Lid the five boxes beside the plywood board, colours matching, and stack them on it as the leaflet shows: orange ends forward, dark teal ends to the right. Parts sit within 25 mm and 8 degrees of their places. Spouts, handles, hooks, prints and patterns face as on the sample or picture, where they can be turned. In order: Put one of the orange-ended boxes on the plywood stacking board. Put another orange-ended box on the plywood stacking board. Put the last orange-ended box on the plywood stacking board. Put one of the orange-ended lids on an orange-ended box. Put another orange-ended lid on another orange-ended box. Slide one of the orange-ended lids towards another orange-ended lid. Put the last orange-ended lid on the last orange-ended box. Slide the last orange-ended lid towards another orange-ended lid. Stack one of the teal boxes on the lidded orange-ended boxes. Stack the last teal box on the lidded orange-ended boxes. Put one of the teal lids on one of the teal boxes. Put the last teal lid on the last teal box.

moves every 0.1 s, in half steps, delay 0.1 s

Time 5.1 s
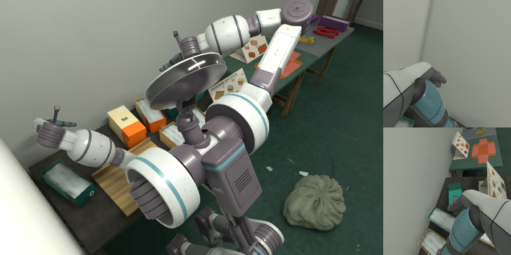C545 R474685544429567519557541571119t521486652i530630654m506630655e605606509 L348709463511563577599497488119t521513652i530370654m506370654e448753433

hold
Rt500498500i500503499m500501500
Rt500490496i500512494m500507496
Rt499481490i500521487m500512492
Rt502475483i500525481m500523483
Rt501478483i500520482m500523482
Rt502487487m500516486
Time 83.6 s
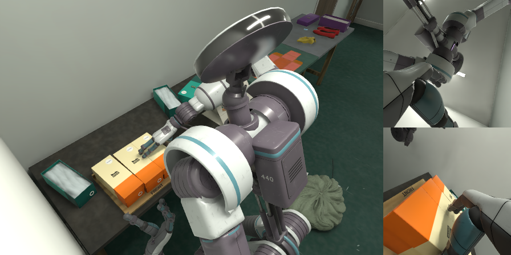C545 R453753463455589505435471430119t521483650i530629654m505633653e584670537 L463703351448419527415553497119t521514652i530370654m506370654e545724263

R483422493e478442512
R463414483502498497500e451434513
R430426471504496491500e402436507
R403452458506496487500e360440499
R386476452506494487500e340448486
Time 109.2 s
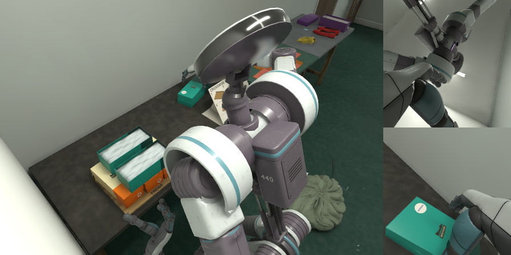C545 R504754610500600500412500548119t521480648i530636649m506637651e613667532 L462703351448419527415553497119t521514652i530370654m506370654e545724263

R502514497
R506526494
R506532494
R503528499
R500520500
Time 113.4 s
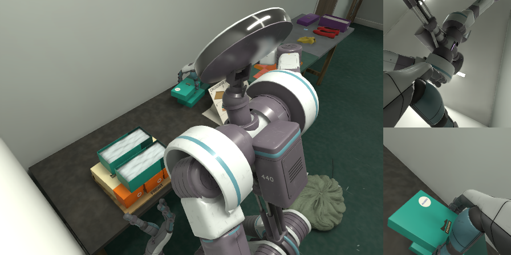C545 R493741588502600500414501551104t526499655i530624654m505623655e618661532 L463703351449419527415553497119t521514652i530370654m506370654e545724263

R439462393499504497500e484494506
R439464393499504497500e475494510
R440466391499504497500e466498511
R438468390498504496500e461502513
R439466393498504496500
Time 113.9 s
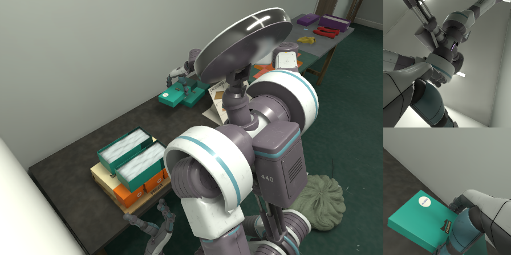C545 R477731560504600501416503555104t526499655i530624654m505623655e612661534 L463703351448419527415553497119t521514652i530370654m506370654e545724263

R437468392499504497500
R440470391499504497500
R440468391499506497500e426506514
R439466393499506497500e417502513
R437468392499504497500e405504510
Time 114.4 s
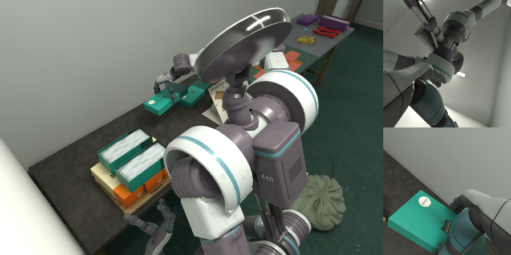C545 R462723532506600500419505559104t526499655i530624654m505623655e594663537 L463703351448419527415553497119t521514652i530370654m506370654e545724263

R437468392499504497500e400506506
R438470390499504494500e392506504
R440468391501504496500e388502499
R440468391499504497500e383498493
R437470392499504497500e382500487
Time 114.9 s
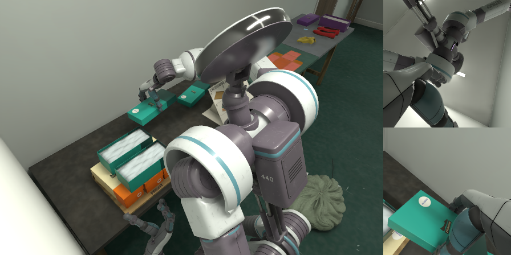C545 R446715503509600500422507562104t526499655i530624654m505623655e567664537 L462703351448419527415553497119t521514652i530370654m506370654e545724263

R438474390499504497500e376502478
R436476389499506497500e374500473
R438480390499506497500e373498464
R436488389499504497500e374502456
R438496390499504497500e378504449
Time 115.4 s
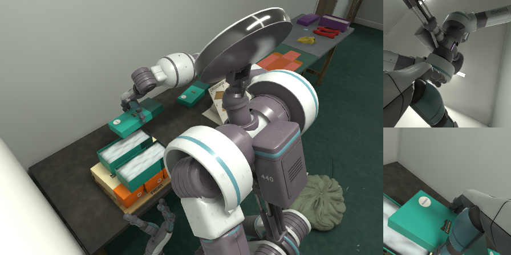C545 R430709474511599499425509566104t526499655i530624654m505623655e535664530 L462703351448419527415553497119t521514652i530370654m506370654e545724263

R442512395499504497500e389512444
R449528409499504497500e406518446
R466542439
R482544469
R494530491
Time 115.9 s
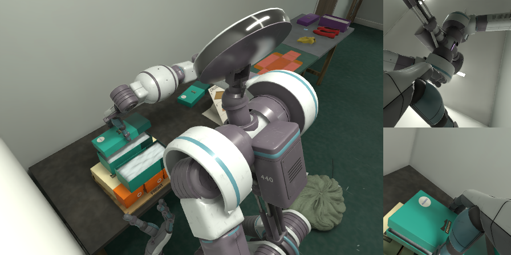C545 R419716455513599498427511568104t526499655i530624654m505623655e515669518 L462703351448419527415553497119t521514652i530370654m506370654e545724263

hold
hold
hold
hold
hold
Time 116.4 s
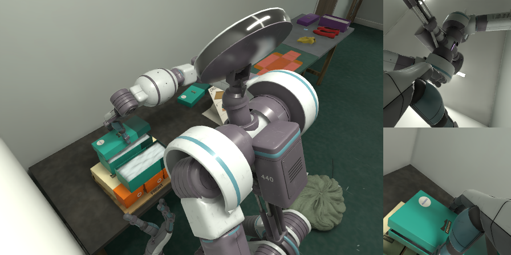C545 R419718455513599498427511568104t526499655i530624654m505623655e515670518 L462703351448419527415553497119t521514652i530370654m506370654e545724263

hold
R500498500
R500498500
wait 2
R497514498501502498500
R493526496
R495530497
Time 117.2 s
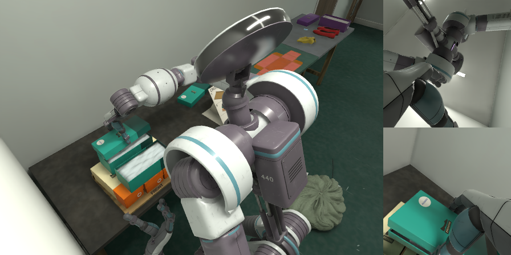C545 R418719454513599498428511568104t526499655i530624654m505623655e514671517 L463703351449419527415553497119t521514652i530370654m506370654e545724263

R499522502
R507514504
R508506505
R509504508499500502500
R507504507496500502500e517498511
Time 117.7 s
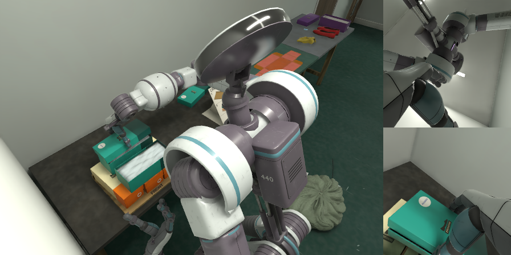C545 R419723455513599498428511568104t526499655i530624654m505623655e516673518 L463703351449419527415553497119t521514652i530370654m506370654e545724263

R508508505494500506500
R511508502493500507500
R511508498
R512504493499500504500
R508506491506500506500
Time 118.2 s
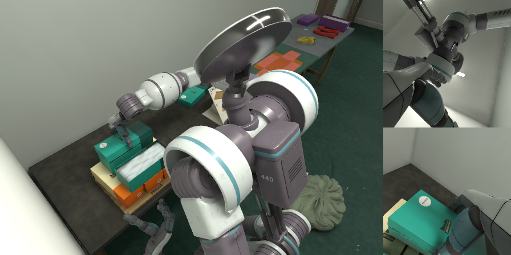C545 R421725455509599494427511568104t526499655i530624654m505623655e520675520 L463703351449419527415553497119t521514652i530370654m506370654e545724263

R508510491511500509500
R507512493511500509500
R507514493508500510500
R505518496506500506500
R501524498
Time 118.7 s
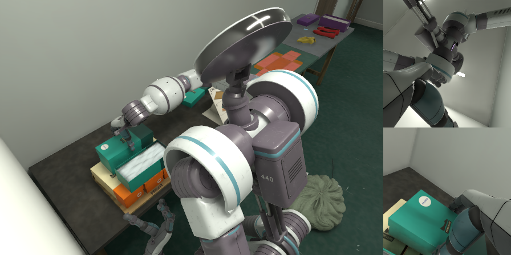C545 R422728454501600502427499568104t526499655i530624654m505623655e521677520 L462703351448419527415553497119t521514652i530370654m506370654e545724263

R501526498
R501526498e501508498
R500520500e501504498
R500514500e501504498
R501508498e500502500
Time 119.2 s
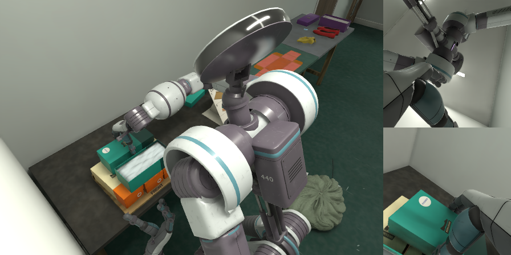C545 R422734454501600502427499568104t526499655i530624654m505623655e521679519 L462703351448419527415553497119t521514652i530370654m506370654e545724263

Re500502500
hold
hold
R500504500t500507501i500495501m500499500
R500506500t500501500i500500501m500500501
R500504500t500499500i500501500m500501500
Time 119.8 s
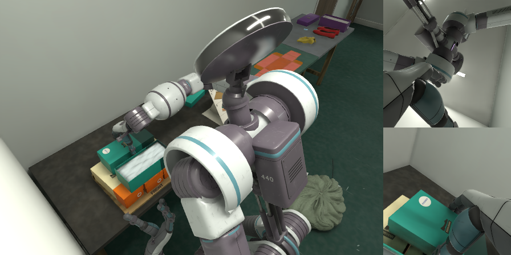C545 R422734454501600502427499568106t526498655i530625654m505624655e521680519 L463703351448419527415553497119t521514652i530370654m506370654e545724263

R500502500
R500498500t500500501i500499500m500501500
R500494500t500500501i500501500
R498474506t500496500i500505500m500505500
R500454514t498490497i500508498m500508497
R511432534t496484494i500510497m501512495e521458526
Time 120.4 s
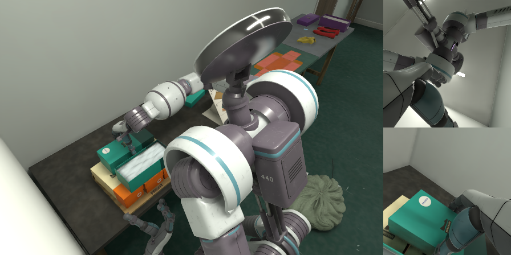C545 R422731454501600502427499568115t526494654i530630653m505628655e522678520 L462703351448419527415553497119t521514652i530370654m506370654e545724263

R528426556501498503500t496485494i500506497m501509495e547450541
R544436582501496506500t497491496i500502498m500504498e585456553
R557462599502496508500t499498498e614472556
R562486610504496512500m500499501e635486550
R564504611506496513500e643494541
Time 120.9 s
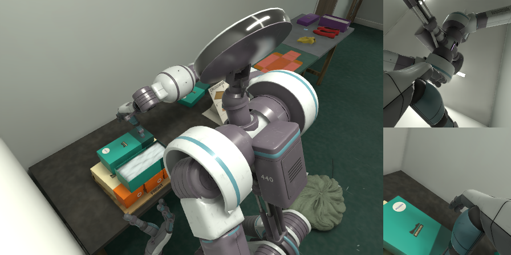C545 R431717473496600504425494566119t522479648i530636650m505638651e545669532 L463703351449419527415553497119t521514652i530370654m506370654e545724263

R563516608509498515500e644496532
R562524605511498517500e643500522
R562530605512496515500e641504511
R562536605513496513500e636504503
R560536606513498513500e625500496
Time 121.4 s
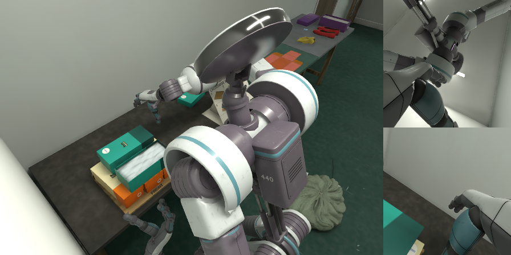C545 R447722502482598512425479562119t522480648i530636650m506637651e581668537 L463703351449419527415553497119t521514652i530370654m506370654e545724263

R558538605512498510500e614496491
R556538604513498506500e601492488
R558542605511498502500e588488486
R556538604508498498500e578484487
R557540607506498494500e568482487
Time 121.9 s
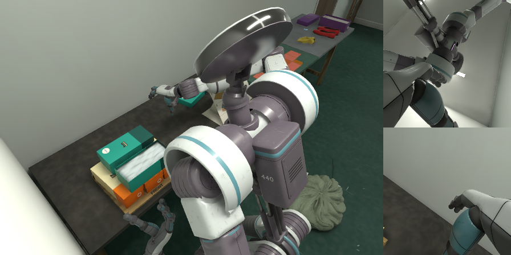C545 R462732530477595522425468558119t522480648i530636650m506637651e606666534 L463703351449419527415553497119t521514652i530370654m506370654e545724263

R555538605501498491500e555480488
R556538608498498489500e547478490
R554536607493498488500e536478492
R554536607492498487500e525478495
R553536609490496486500e516478498
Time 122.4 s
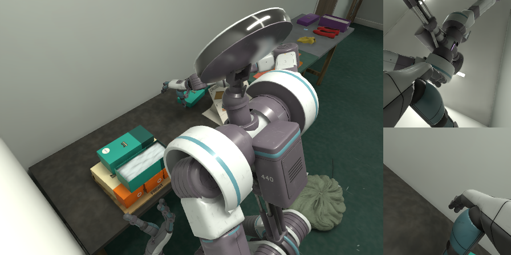C545 R477742557485597520421476556119t522480648i530636650m506637651e617660532 L463703351448419527415553497119t521514652i530370654m506370654e545724263

R555536610487496487500e507480500
R555540610484498487500e498482503
R555538610484498487500e486482507
R553540609485496490500
R554538607487496491500
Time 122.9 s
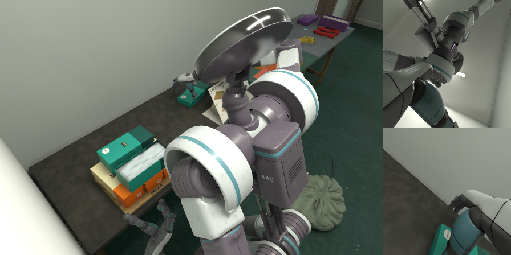C545 R491752585496600507417493555119t522480648i530636650m506637651e616656533 L463703351448419527415553497119t521514652i530370654m506370654e545724263

R553542602490498493500
R548540591493498496500
R538536570497498498500
R524528547
R514516523e493506500
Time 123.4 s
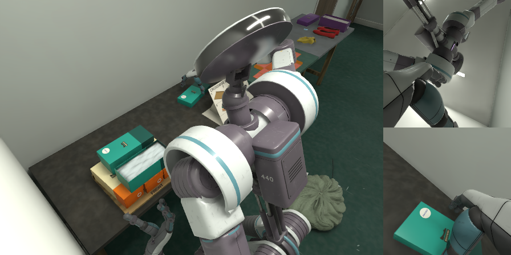C545 R503762608500600500416500554119t522480648i530636650m506637651e610660534 L463703351448419527415553497119t521514652i530370654m506370654e545724263

R505504508e497498501
R500500500e500496500
Re500498500
hold
R500502500
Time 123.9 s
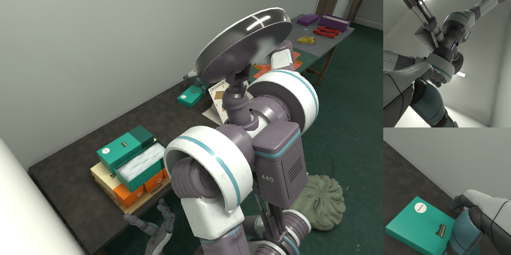C545 R504763610500600500416500554119t522480648i530636650m506637651e609660535 L463703351448419527415553497119t521514652i530370654m506370654e545724263

R502512497
R506522494
R506530494499498502500
R504530498
R501522498500500500500
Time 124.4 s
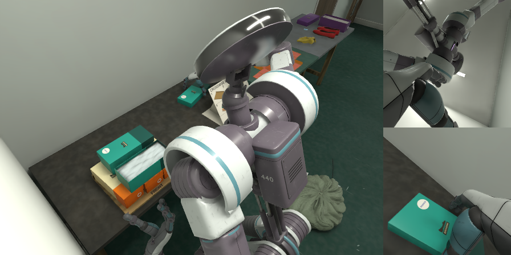C545 R505769609499600500415500553119t522480648i530636650m506637651e609663534 L463703351448419527415553497119t521514652i530370654m506370654e545724263

R498510499
hold
hold
R502500501
hold
Rt500509503i500496502m500493502
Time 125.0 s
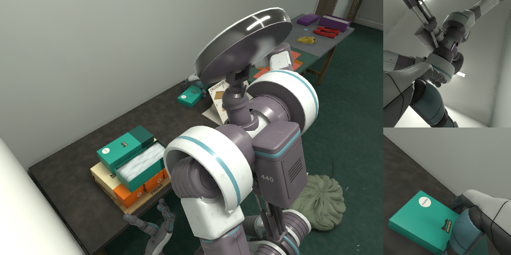C545 R505770609500600500415500553119t522480648i530636650m506637651e608663534 L463703351448419527415553497119t521514652i530370654m506370654e545724263

Rt501510504i500491503m500491502
Ri500491503m500491502
Rt502514504i500491503m500492502
Rt502513503i500491502m500494501
Rt502512503
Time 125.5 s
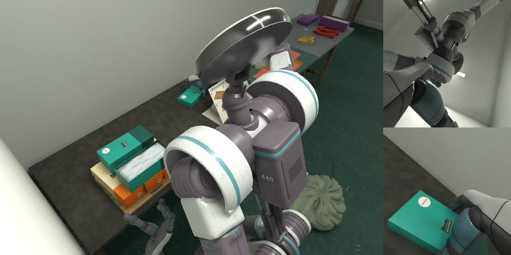C545 R505770609500600500415500553111t523494653i530626654m506626654e608663534 L463703351448419527415553497119t521514652i530370654m506370654e545724263

Rt502514502i500494501
Rt502515502i500491501m500496500
Rt502516502i500491502m499495501
Rm499493501
hold
Rm500492501
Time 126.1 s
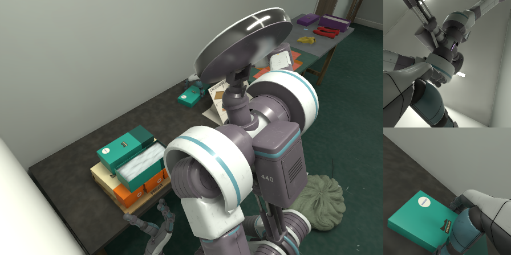C545 R505770609500600500415500553104t525499655i530624654m505623655e608663534 L463703351448419527415553497119t521514652i530370654m506370654e545724263

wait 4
R500502500
hold
hold
R499474494
R496448488
R492428476e527460499
R490434467
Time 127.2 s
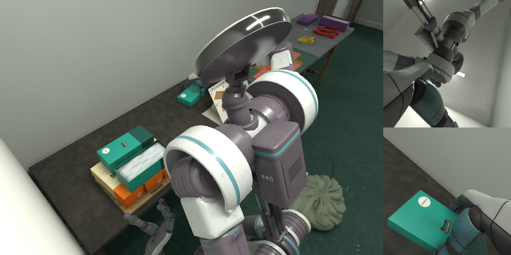C545 R505763607500600500415500553104t526499655i530623654m505623655e612659534 L462703351449419527415553497119t521514652i530370654m506370654e545724263

R491458477
R497488491498500499500
R500502500
hold
hold
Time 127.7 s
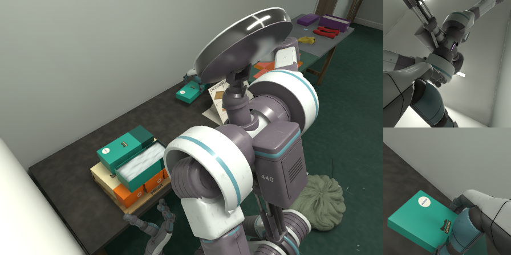C545 R503756603500600500415500553104t526499655i530623654m506623655e614656534 L462703351448419527415553497119t521514652i530370654m506370654e545724263

hold
R498498499
R500498500
R500498500
hold
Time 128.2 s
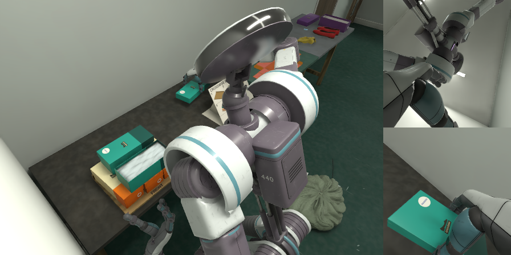C545 R503756603500600500415500553104t526499655i530623654m506623655e614656534 L462703351448419527415553497119t521514652i530370654m506370654e545724263

hold
R497476493
R494450484
R486426460500502500500
R477422433499502497500
R470426411499502497500e526470493
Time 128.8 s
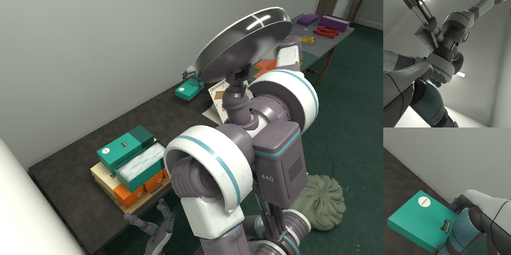C545 R502745597500600500416500554104t526499655i530623654m505623655e619652532 L463703351449419527415553497119t521514652i530370654m506370654e545724263

R463436397499504497500e518474495
R461448388499504497500e512484496
R459454384498502496500e503490499
R458464382498502496500e493494503
R456466381498504496500e483490508
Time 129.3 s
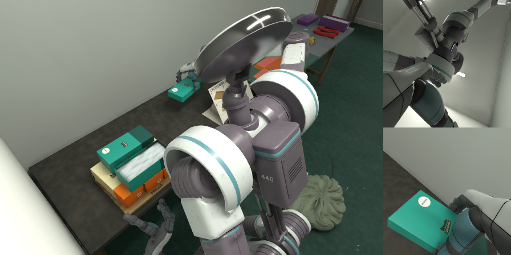C545 R492730570503600500418502556104t526499655i530623654m505623655e622647531 L463703351448419527415553497119t521514652i530370654m506370654e545724263

R457472379
R457476379498502496500
R456474381499504497500
R456480381498504496500e446498517
R456480381e436494518
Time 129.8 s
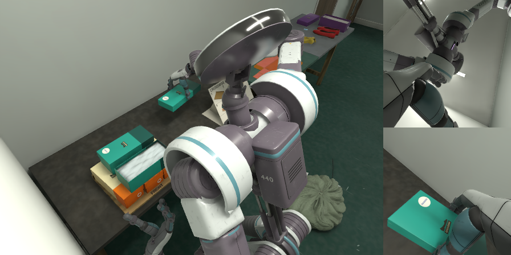C545 R481723539505600500420504560104t526499655i530623654m506623655e613647535 L463703351448419527415553497119t521514652i530370654m506370654e545724263

R457478379499502497500e426492518
R458480377499504494500e413496520
R457478379e405496517
R456480381498502496500e397496514
R456480381499504497500e390498511
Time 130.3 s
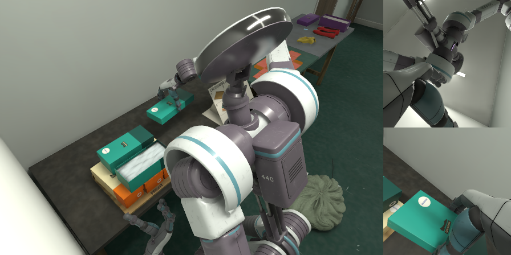C545 R470718507507600499422506562104t526499655i530623654m505623655e590646539 L463703351448419527415553497119t521514652i530370654m506370654e545724263

R457478379499504497500e377494505
R457478379499502497500e368490497
R457480379499502494500e362490491
R457482379e357496478
R457486379499504497500e355500470
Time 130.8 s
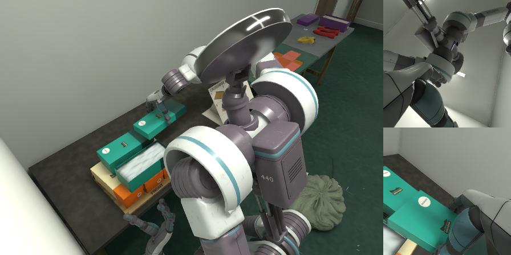C545 R460712476510600498424509564104t526499655i530623654m505623655e556644538 L463703351448419527415553497119t521514652i530370654m506370654e545724263

R456488378499504497500e353500461
R456494378498504496500e354504450
R456498381e360506440
R460510386499502497500e369512433
R464522398499502497500e387520435
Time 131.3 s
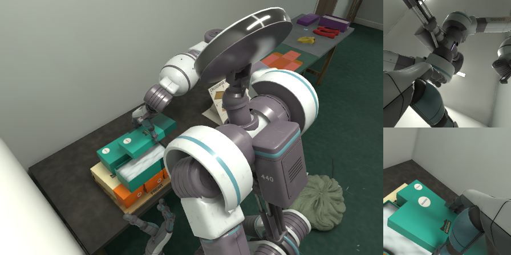C545 R449710444512599497426511567104t526499655i530623654m506623655e520645524 L462703351448419527415553497119t521514652i530370654m506370654e545724263

R475532429
R486538460
R495526485
R501510496
hold
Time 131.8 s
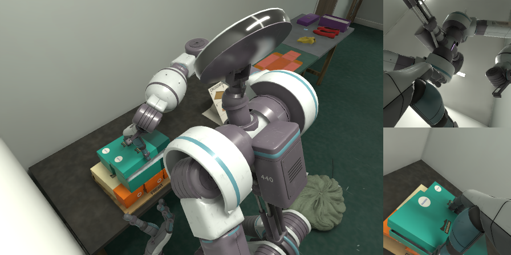C545 R444717431513599497427512567104t526499655i530623654m506623655e508651517 L462703351448419527415553497119t521514652i530370654m506370654e545724263

hold
R497514501498502499500
R496526499
R498530499
R500522500
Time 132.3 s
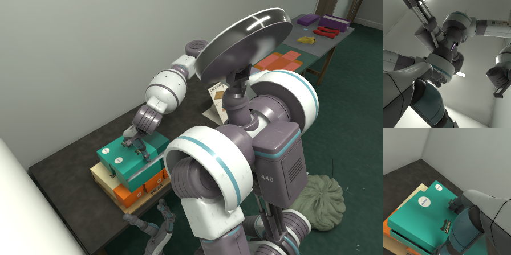C545 R443721430513599496428513568104t526499655i530623654m506623655e508654517 L463703351448419527415553497119t521514652i530370654m506370654e545724263

R504514505
R507506507
R510504507e510496507
R508504505498502503500e512498508
R507508504494500506500
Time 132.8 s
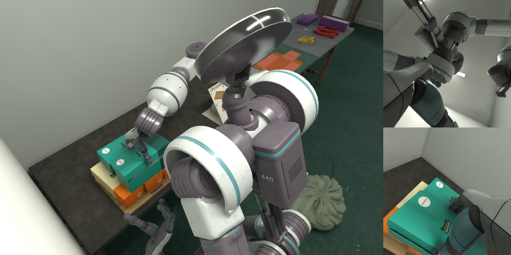C545 R445724431513599496428512568104t526499655i530623654m506623655e510654518 L463703351449419527415553497119t521514652i530370654m506370654e545723263

R511510502493500507500
R511506498
R512506493499500504500
R508506491506500506500
R508508491509500508500
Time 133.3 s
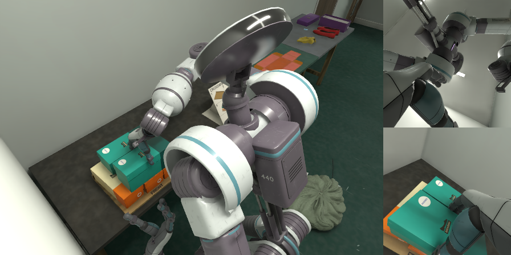C545 R447726431508599493427510568104t526499655i530624654m506623655e513657520 L463703351448419527415553497119t521514652i530370654m506370654e545724263

R507512493511500509500
R506514494511500509500
R503518495506500506500
R501522496e494508494
R501526498e498508496
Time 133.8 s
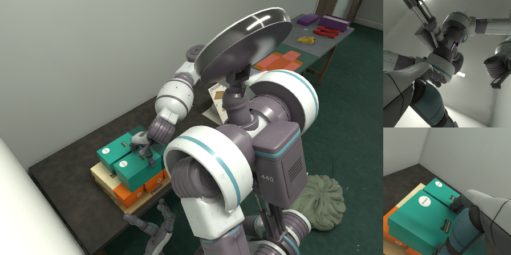C545 R448729430500600500427500568104t526499655i530624654m506623655e510659517 L462703351448419527415553497119t521514652i530370654m506370654e545724263

R501526498
R501522498
R501514498
R500508500
hold
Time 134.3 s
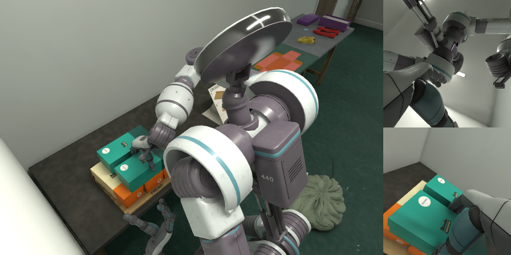C545 R448734430500600500427500568104t526499655i530624654m505623655e510661517 L462703351448419527415553497119t521514652i530370654m506370654e545724263

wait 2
R500504500t500511501i500493501m500500499
Rt500504501i500498501m500499500
Rt500499500i500501500m500500501
R500502500m500500501
R500500500t500499500
R502496501503500502500i500500501m500501500
R503496499512500510500t500498500i500502500m500503500
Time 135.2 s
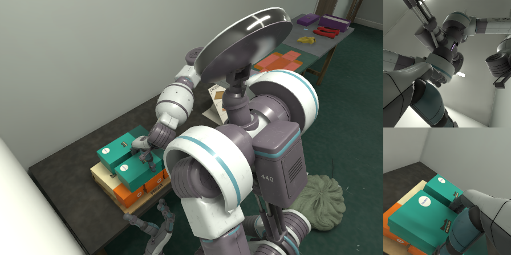C545 R448734430500600501427499568110t526496654i530626654m505625655e510661517 L462703351448419527415553497119t521514652i530370654m506370654e545724263

R504498498520500520500t499493499i500506499m500507499e468494479
R504498498526500526500t496486496i500509497m500509497
R501496498526500526500i500506498
R493496507518500516500t497494497i500501499m500502499
R482500517i500499500e495486497
